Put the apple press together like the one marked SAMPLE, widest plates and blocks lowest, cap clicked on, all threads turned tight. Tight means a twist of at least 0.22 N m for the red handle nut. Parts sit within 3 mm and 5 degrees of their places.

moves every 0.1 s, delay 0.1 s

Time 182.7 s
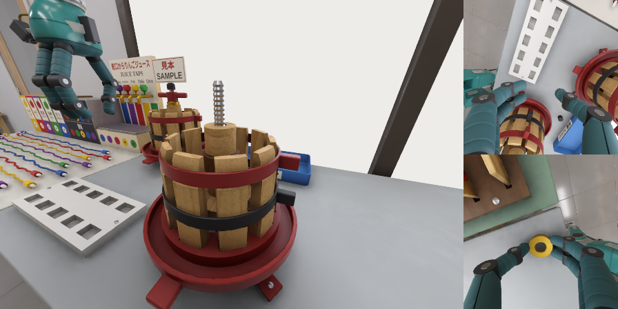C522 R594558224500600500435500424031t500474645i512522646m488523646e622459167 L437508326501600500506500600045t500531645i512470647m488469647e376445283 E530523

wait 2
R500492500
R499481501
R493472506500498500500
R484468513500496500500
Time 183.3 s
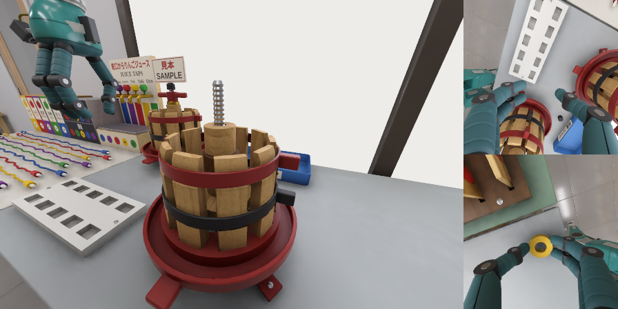C522 R594553224500600500435500424031t500474645i512523646m488523646e621456165 L437508326501600500506500600045t500531645i512470647m488469647e376445283 E530523

R473469523500494500500
R464473531500492500500
R459475535500490500500e503499553
R458474535500490500500e499496557
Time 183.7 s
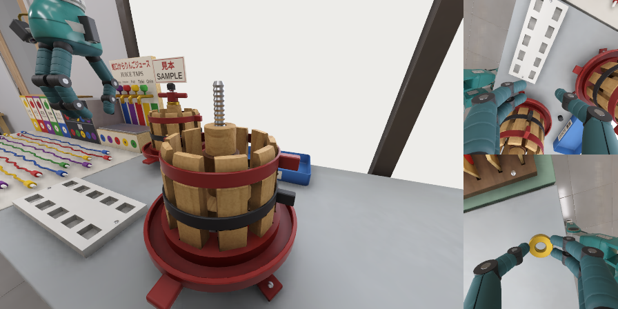C522 R583541233500600500442500418031t500474645i512523646m488523646e622456175 L437508326501600500506500600045t500531645i512470647m488469647e376445283 E530523

R458474535500490500500e494495558
R458475535500491501500e489495558
R459474536500491501500e484491556
R459475535500490500500e479490555
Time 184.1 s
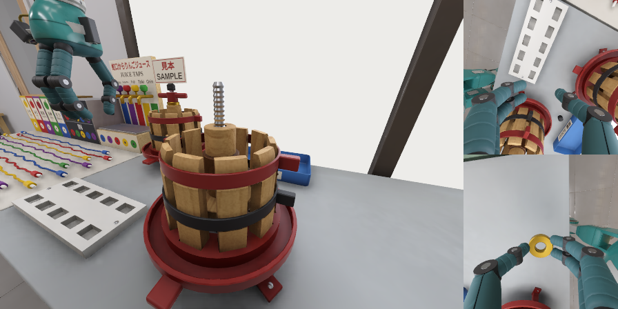C522 R565530248500600500455500411031t500474645i512523646m488523646e620454201 L437508326501600500506500600045t500531645i512470647m488469647e376445283 E530523

R459474535500490500500e475489551
R458474534500491501500e472489547
R458474534500491501500e469489544
R459475535501490500500e466489541
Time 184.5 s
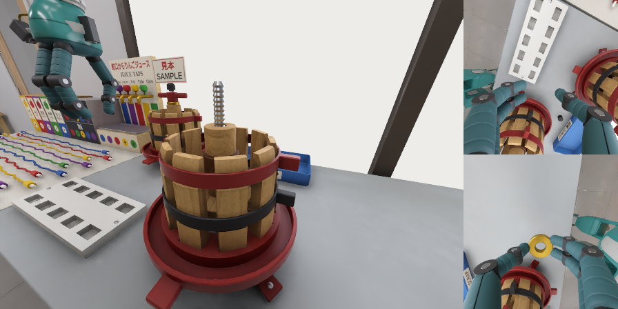C522 R544517265500600499470499405031t500474645i512523646m488523646e605448229 L437508326501600500506500600045t500531645i512470647m488469647e376445283 E530523

R459474536501490500500e463489537
R459474534500491500500e460490533
R459474534500491500500e458490530
R459475535501490501500e456490527
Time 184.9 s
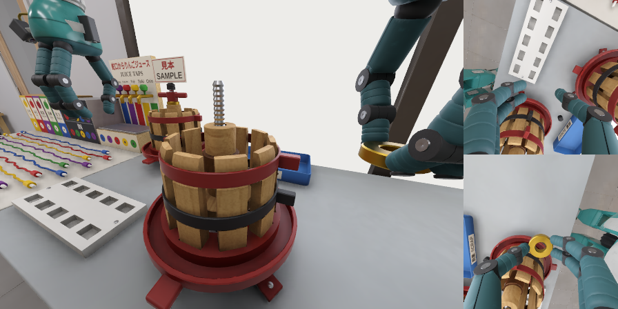C522 R528507279500600499483499402031t500474645i512523646m488523646e592444241 L437508326501600500506500600045t500531645i512470647m488469647e376445283 E530523

R459475535501490501500e455492525
R459473535501490500500e451492522
R459475534501491500500e449493519
R462477532501492500500e449494514
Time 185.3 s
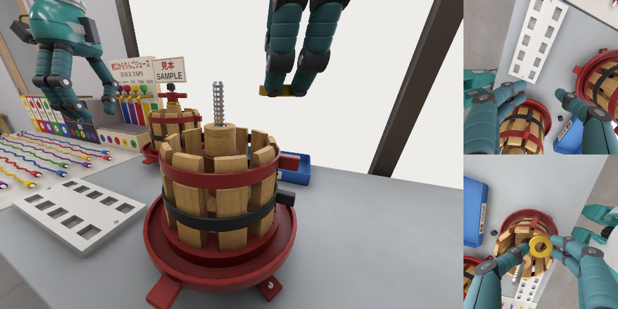C522 R508494296500600499500499400031t500474645i512523646m488523646e566439254 L437508326501600500506500600045t500531645i512470647m488469647e376445283 E530523

R472488525501494500500e460499510
R482498516501496500500e474501506
R492502508
R498500503
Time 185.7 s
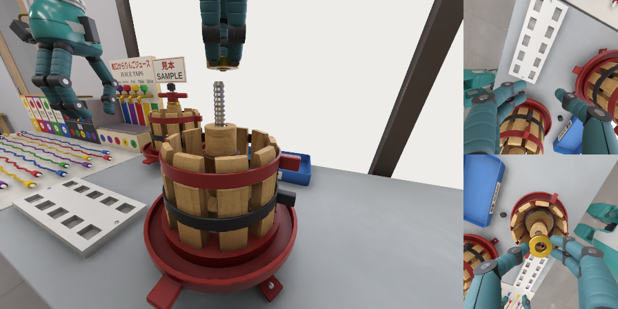C522 R497490305501600499508499400031t500474645i512523646m488523646e554439257 L437508326501600500506500600045t500531645i512470647m488469647e376445283 E530523

R500499501501500501500
hold
hold
hold
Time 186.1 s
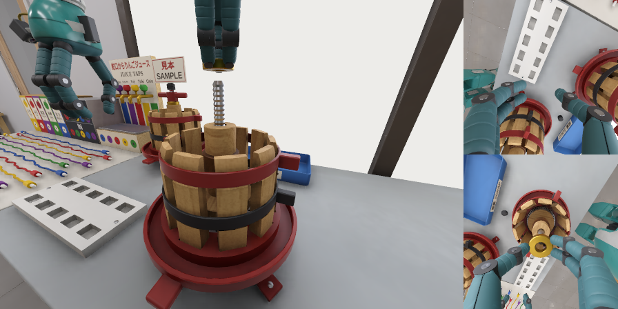C522 R496490306500600500508500400031t500474645i512523646m488523646e553440257 L437508326501600500506500600045t500531645i512470647m488469647e376445283 E530523

hold
R500504498
R500508498499500500500
R500511499
R500513499
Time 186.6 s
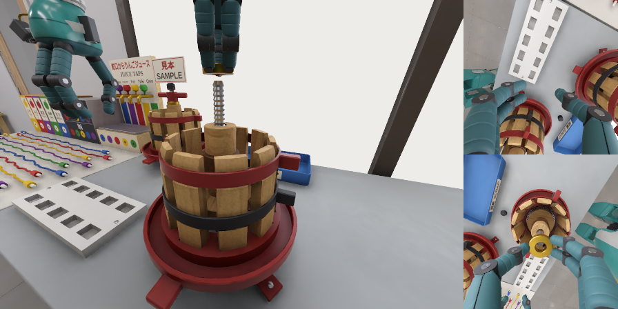C522 R496492305500600500508500400031t500474645i512523646m488523646e554441258 L437508326501600500506500600045t500531645i512470647m488469647e376445283 E530523

R500519499
R500523499
R500524499
R500522499e501508502
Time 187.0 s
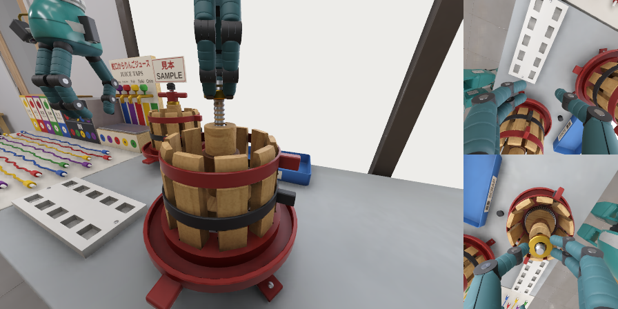C522 R496501305500600499508500400031t500474645i512522646m488523646e556446259 L437508326501600500506500600045t500531645i512470647m488469647e376445283 E530523

R500517499
R500510499
R500506499
hold
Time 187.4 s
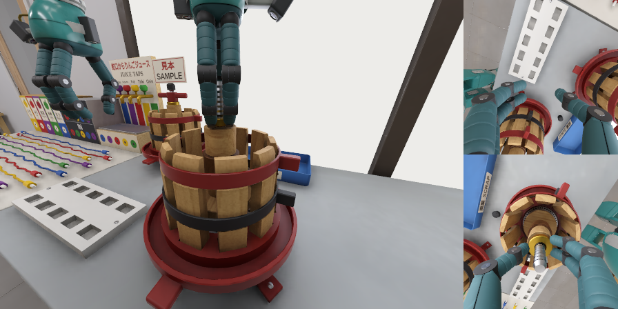C522 R496507305500600500508500400031t500474645i512522646m488522646e556448259 L437508326501600500506500600045t500531645i512470647m488469647e376445283 E530523

hold
Rt500507499i500495499m500494499
Rt500502500i500498500m500498500
Rt500499500i500501500m500501500
R500501500t500498500i500503500m500503500
Rt500498500i500504500m500504500
Rt500497500i500505500m500505500
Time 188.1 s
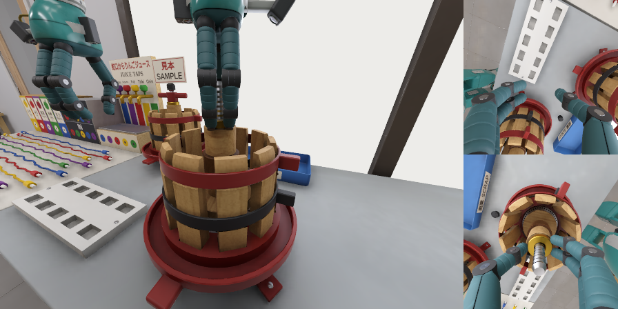C522 R496508305500600499508499400036t500471646i512524646m488524647e556448259 L437508326501600500506500600045t500531645i512470647m488469647e376445283 E530523

Rt500495500i500507500m500507500
Rt500497500i500506500
hold
hold
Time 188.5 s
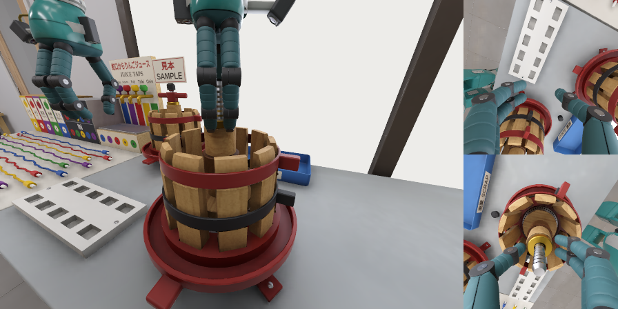C522 R496508305500600499508499400047t500467646i512531646m488531647e556448259 L437508326501600500506500600045t500531645i512470647m488469647e376445283 E530523

R501498500
R504490500
R508481501
R517474502
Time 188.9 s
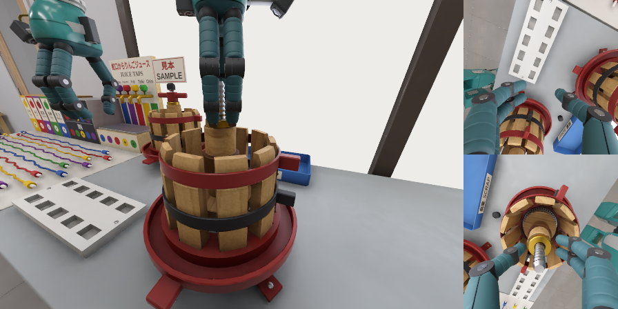C522 R498504305500600499508499400047t500467646i512532646m488532647e557446258 L437508326501600500506500600045t500531645i512470647m488469647e376445283 E530523

R528471502500501499500
R540479502500507499500
R550491501500514500500e536493487
R556507499500521500500e542500484
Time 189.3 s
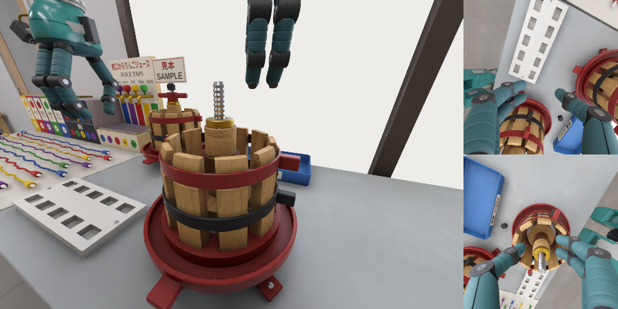C522 R515495306500600500498500400047t500467646i512532646m488532647e568442254 L437508326501600500506500600045t500531645i512470647m488469647e376445283 E530523

R557518498500526500500e542506483
R557522498500528500500e540509482
R557523497499528500500e537510482
R557522497499527500500e534510481
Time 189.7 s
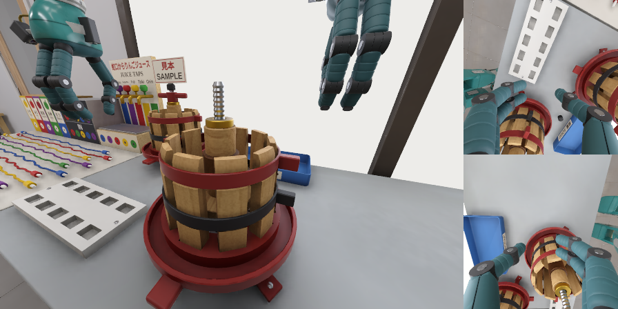C522 R537502305500600500463500407047t500467646i512532646m488532647e582444248 L437508326501600500506500600045t500531645i512470647m488469647e376445283 E530523

R557523498500527499500e530510480
R558523498500527499500e527510480
R557522498500527500500e525510480
R557523497500528499500
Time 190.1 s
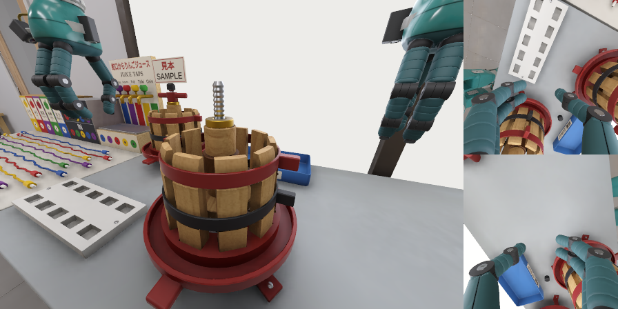C522 R562512304500600500429499430047t500467646i512532646m488532647e596449239 L437508326501600500506500600045t500531645i512470647m488469647e376445283 E530523

R557522498500528499500
R557522498500527500500
R557523498500527500500
R557523498500527499500e510511489
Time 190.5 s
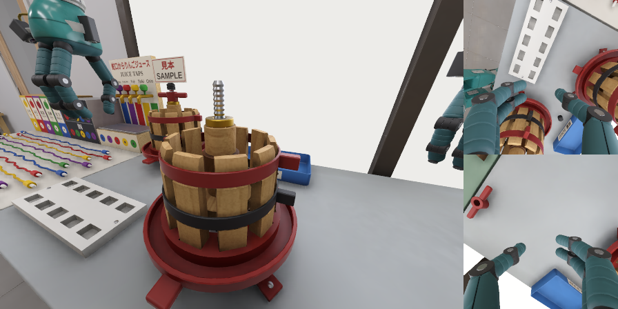C522 R590523303499600499404499471047t500467646i512532646m488532647e606456230 L437508326501600500506500600045t500531645i512470647m488469647e376445283 E530523

R557522497500527499500e507510492
R557521498500527499500e505513495
R557523498500528499500e503517499
R555524498500528499500e499519504
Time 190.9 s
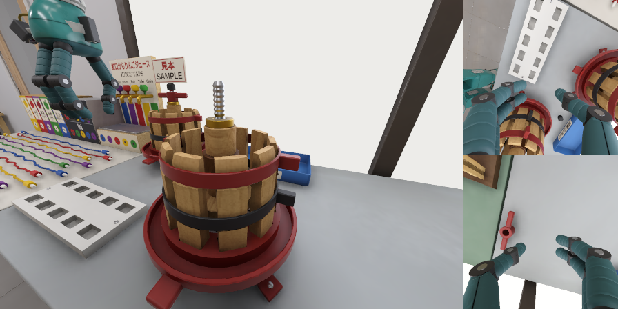C522 R615533302500600499401500512047t500467646i512532646m488532647e609462229 L437508326501600500506500600045t500531645i512470647m488469647e376445283 E530523

R551521498501525499500e495519508
R537520498501518499500e493518509
R521520499500509499500e494516508
R509513500500503499500
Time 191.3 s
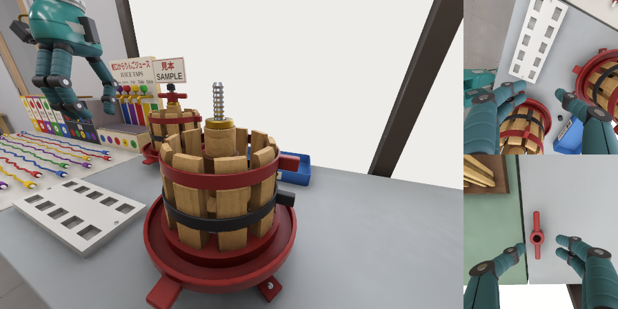C522 R632543301500600500408500539047t500467646i512532646m488532647e606471232 L437508326501600500506500600045t500531645i512470647m488469647e376445283 E530523

hold
hold
R499499500500500500500
hold
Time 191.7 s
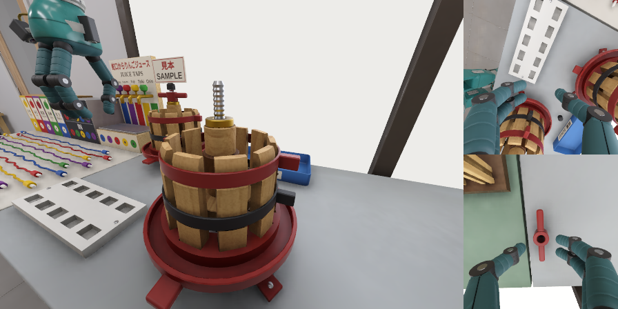C522 R633543301500600500408500540047t500467646i512532646m488532647e606471232 L437508326501600500506500600045t500531645i512470647m488469647e376445283 E530523

hold
hold
R500500500
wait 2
R501509501
R502517501
R502523501
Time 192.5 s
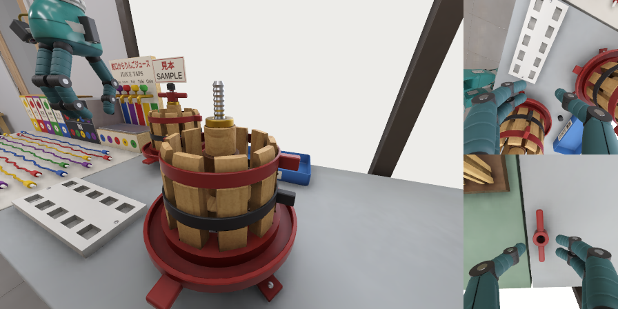C522 R633545301500600500408500540047t500467646i512532646m488532647e605472233 L437508326501600500506500600045t500531645i512470647m488469647e376445283 E530523

R502523501t500505500i500496500m500496500
R501521501t500512500i500488500m500488500
R500515500t500512500m500488500
R500508500t500504499i500498500m500497499
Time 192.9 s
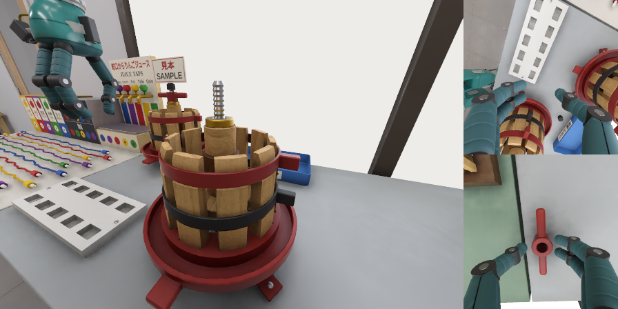C522 R633555301500600499408500540033t500475646i512525647m488525647e602480236 L437508326501600500506500600045t500531645i512470647m488469647e376445283 E530523

Rt500513495i500490497m500490497
Rt500522491i500484494m500483494
Rt500527488i500478492m500478492
Rt500527487i500478492m500477492
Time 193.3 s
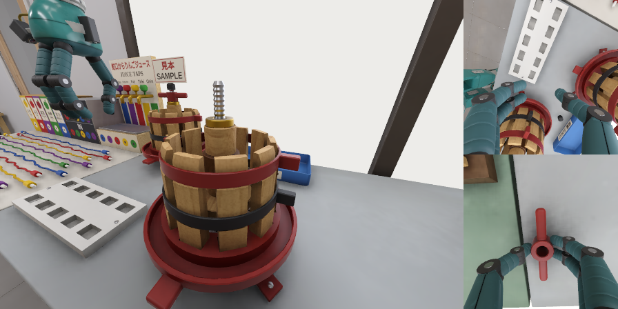C522 R634556301500600500408500540025t500479645i512522646m488522646e602480236 L437508326501600500506500600045t500531645i512470647m488469647e376445283 E530523

Rt500527487i500477492
Rt500526488i500478492m500478492
Rt500525488i500479492m500479492
R499498501t500524489i500480493m500480493
R499490501
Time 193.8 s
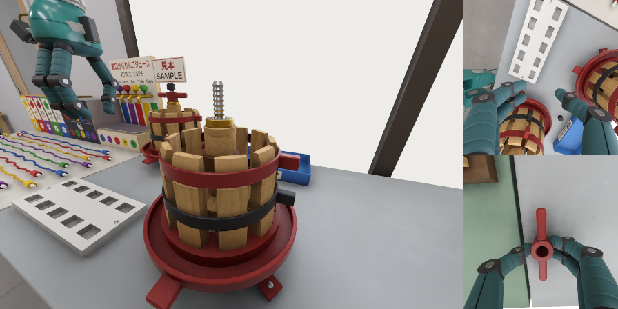C522 R633556301500600500408500540024t500480645i512521646m488521646e602480236 L437508326501600500506500600045t500531645i512470647m488469647e376445283 E530523

R499479501500501500500t500523490i500481493m500481493
R496468500501502500500
R488460500501504500500e511471488
R477456500500507500500t500522490i500481493e510466488
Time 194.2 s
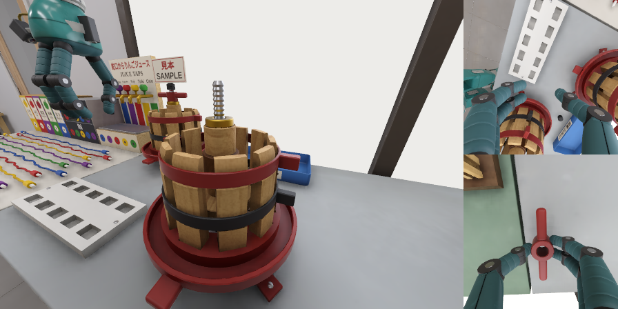C522 R631544301500600500410500543024t500480645i512521646m488521646e606472232 L437508326501600500506500600045t500531645i512470647m488469647e376445283 E530523

R467454501500510500500e508465489
R463456500499512501500e504469491
R464452501500513501500e501470494
R463452502500512500500e497471497
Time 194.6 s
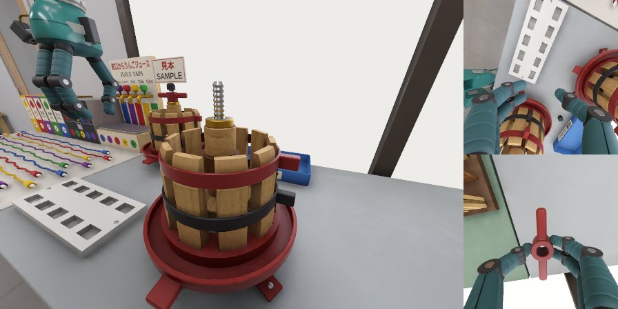C522 R618527302500600500417500555024t500480645i512521646m488521646e608461228 L437508326501600500506500600045t500531645i512470647m488469647e376445283 E530523

R463454501500512500500e495473499
R463453502500512501500e492474501
R463453501499512501500e489474503
R460456501499512500500
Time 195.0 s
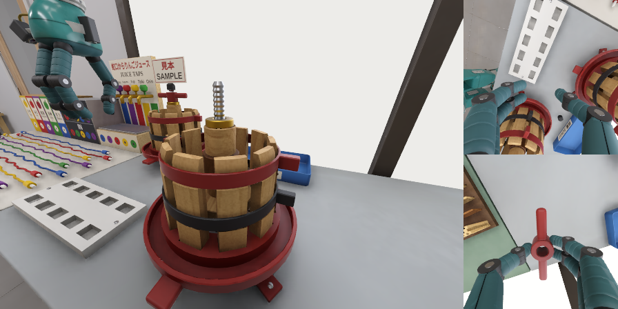C522 R602506302500600500428500570024t500480645i512521646m488521646e606448227 L437508326501600500506500600045t500531645i512470647m488469647e376445283 E530523

R457460501500513500500
R452466502500513501500
R449473502500513500500
R445481502500513500500e480482512
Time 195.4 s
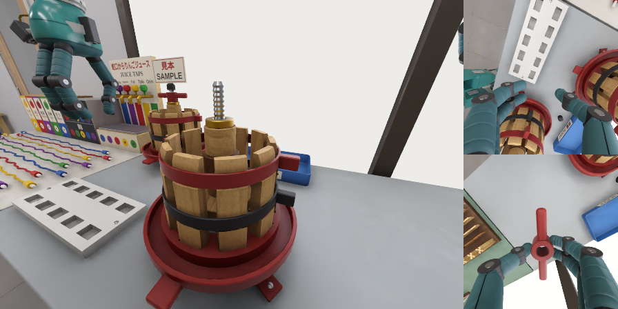C522 R582490303500600500443500582024t500480645i512521646m488521646e600439230 L437508326501600500506500600045t500531645i512470647m488469647e376445283 E530523

R443488501500513500500e478484513 L500500500
R442494501500512500500e477488515
R441496502500512501500e475490516
R441500502500512501500e473493518
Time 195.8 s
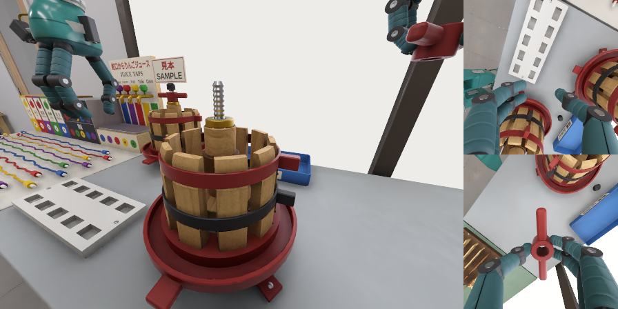C522 R554486304500600500461500592024t500480645i512521646m488521646e588431238 L437508326501600500506500600045t500531645i512470647m488469647e376445283 E530523

R441499502500512500500e469492517
R441499501500512500500e466493517
R442499501500512500500e464494516
R441499502500512501500e461495515
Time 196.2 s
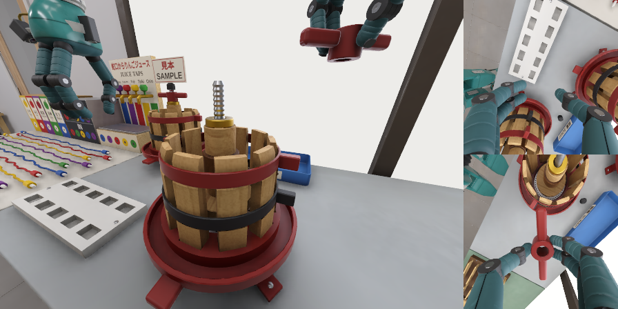C522 R528486304501600500479500598024t500480645i512521646m488521646e573428245 L437508326501600500506500600045t500531645i512470647m488469647e376445283 E530523

R442499502500512501500e459496514
R443499502501512500500e457497512
R447501501501511500500e459499510
R460505500500508501500e469502507
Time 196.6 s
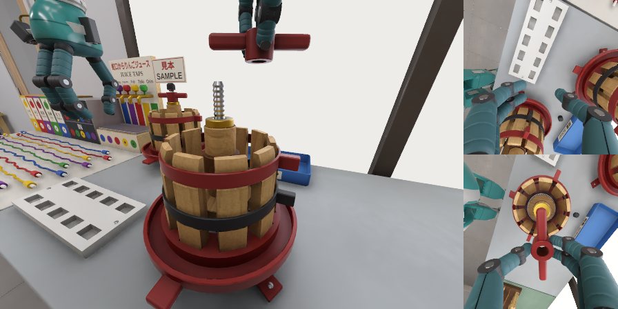C522 R506486305501600500494500600024t500480645i512521646m488521646e559427250 L437508326501600500506500600045t500531645i512470647m488469647e376445283 E530523

R477509501500505501500
R491506501
R498502500
R500499500
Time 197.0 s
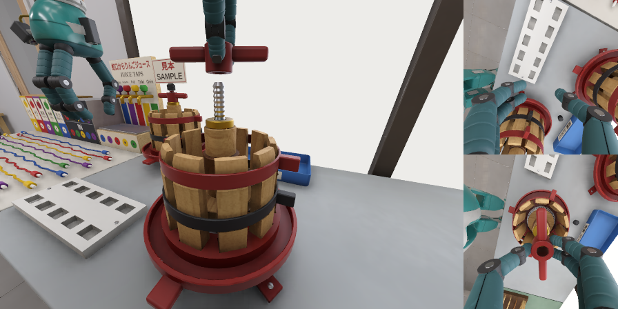C522 R497489305500600500501500600024t500480645i512521646m488521646e550429252 L437508326501600500506500600045t500531645i512470647m488469647e376445283 E530523

hold
hold
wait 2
R500503498
R500506497
